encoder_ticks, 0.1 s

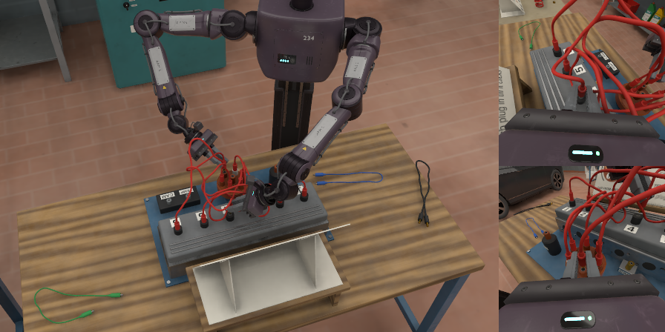R joints 40 90 -83 115 -4 30 -131, 410 -228 151, 38 81 -44, 90 -43 0, 14. L joints 81 -7 -100 29 -43 44 -132, 626 -166 191, -7 -78 -62, -100 9 0, 14. Torso joints 799. Base. Camera 1649 -6 1590, -65 -7 -76, -11 99 1
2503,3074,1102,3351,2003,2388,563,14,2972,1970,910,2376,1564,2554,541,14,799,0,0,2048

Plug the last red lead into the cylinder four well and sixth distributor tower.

2503,3074,1102,3351,2004,2388,563,0,2963,1959,898,2358,1576,2563,542,0,799,0,0,2048
